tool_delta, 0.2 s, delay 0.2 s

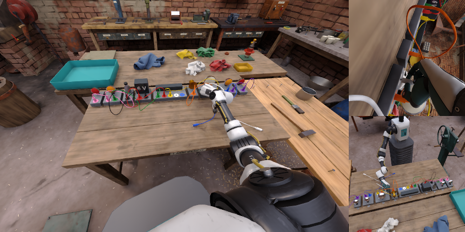R 246 542 697, 24 45 86, -96 -4 29, 1, tips 15 35 105, 18 57 108, 7 45 63, -10 43 55, -22 42 51. Base. Camera 1391, 2 77 63, 100 -3 0

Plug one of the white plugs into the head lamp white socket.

R501500502500501499501t500498500i500502500m500500501r499500500l500500500 B500500500
